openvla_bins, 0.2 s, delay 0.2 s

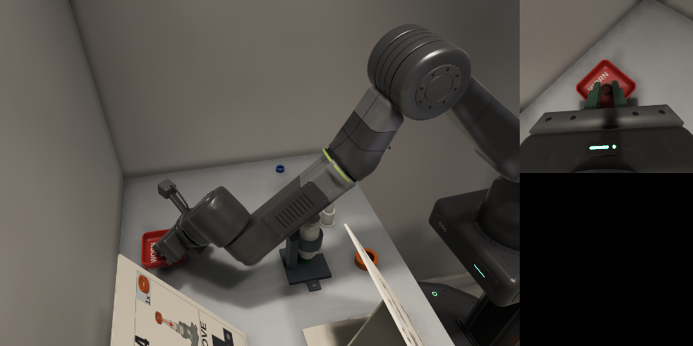R -195 147 799, -57 35 74, 51 -55 66, 21. Camera 652, 0 -76 -65

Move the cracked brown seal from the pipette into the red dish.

128 128 129 128 128 128 71
